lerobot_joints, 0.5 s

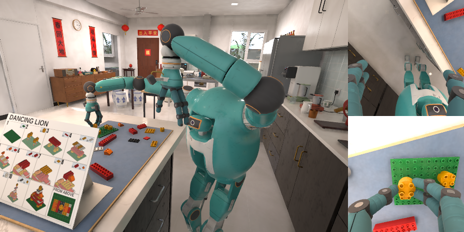R joints 92 77 -90 52 -73 85 -34, 522 -555 76, -1 -1 -100, -89 -46 2, 22, tips 0 -21 145, 12 19 146, -12 19 146. L joints 115 58 -58 92 -65 115 -22, 415 147 322, 0 0 -100, 0 -100 0, 126, tips 0 75 145, 12 -74 147, -12 -74 147. Torso joints 476. Base. Camera 734 622 502, -55 -78 -31, -82 57 4
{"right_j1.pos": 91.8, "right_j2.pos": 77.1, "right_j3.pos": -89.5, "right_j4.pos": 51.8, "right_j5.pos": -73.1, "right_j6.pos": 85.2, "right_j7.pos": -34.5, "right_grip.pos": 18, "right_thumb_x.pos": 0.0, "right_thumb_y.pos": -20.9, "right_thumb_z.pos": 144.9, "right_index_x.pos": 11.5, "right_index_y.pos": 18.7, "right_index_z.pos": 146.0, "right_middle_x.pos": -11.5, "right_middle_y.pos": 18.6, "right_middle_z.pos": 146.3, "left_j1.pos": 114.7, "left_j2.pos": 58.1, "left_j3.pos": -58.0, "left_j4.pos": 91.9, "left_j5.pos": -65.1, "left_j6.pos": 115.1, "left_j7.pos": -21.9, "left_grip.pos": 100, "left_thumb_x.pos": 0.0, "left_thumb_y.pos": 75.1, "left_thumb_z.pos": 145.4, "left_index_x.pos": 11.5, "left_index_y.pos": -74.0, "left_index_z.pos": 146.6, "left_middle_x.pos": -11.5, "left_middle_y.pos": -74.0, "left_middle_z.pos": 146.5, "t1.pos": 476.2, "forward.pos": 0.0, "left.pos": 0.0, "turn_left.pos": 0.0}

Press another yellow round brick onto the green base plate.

{"right_j1.pos": 90.3, "right_j2.pos": 76.5, "right_j3.pos": -89.3, "right_j4.pos": 51.5, "right_j5.pos": -72.9, "right_j6.pos": 83.4, "right_j7.pos": -35.0, "right_grip.pos": 6, "right_thumb_x.pos": 0.0, "right_thumb_y.pos": -0.5, "right_thumb_z.pos": 136.4, "right_index_x.pos": 11.5, "right_index_y.pos": 4.6, "right_index_z.pos": 140.6, "right_middle_x.pos": -11.5, "right_middle_y.pos": 1.9, "right_middle_z.pos": 140.5, "left_j1.pos": 114.8, "left_j2.pos": 58.1, "left_j3.pos": -58.0, "left_j4.pos": 92.0, "left_j5.pos": -65.1, "left_j6.pos": 115.1, "left_j7.pos": -21.8, "left_grip.pos": 100, "left_thumb_x.pos": 0.0, "left_thumb_y.pos": 75.1, "left_thumb_z.pos": 145.4, "left_index_x.pos": 11.5, "left_index_y.pos": -74.0, "left_index_z.pos": 146.6, "left_middle_x.pos": -11.5, "left_middle_y.pos": -74.0, "left_middle_z.pos": 146.5, "t1.pos": 476.2, "forward.pos": 0.1, "left.pos": 0.1, "turn_left.pos": 0.0}
